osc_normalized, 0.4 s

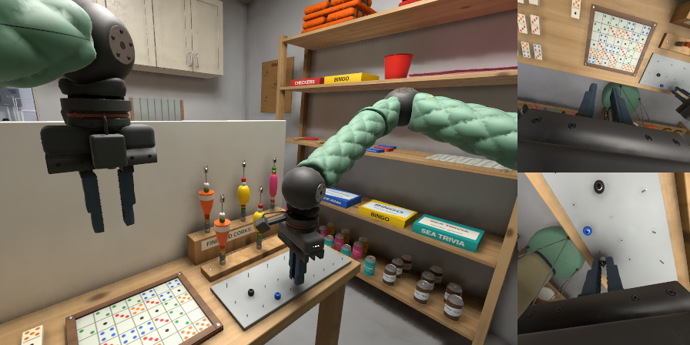R 540 76 41, 0 0 -100, 98 -21 0, 11. L 568 410 257, 0 0 -100, 5 -100 0, 24. Camera 215 438 401, 77 -58 -25, -60 -80 3

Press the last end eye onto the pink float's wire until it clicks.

[0.175, -0.145, 0.456, 0.000, -0.001, 0.055, 1.00, 0.000, 0.000, 0.000, 0.000, 0.000, 0.000, 0.56]
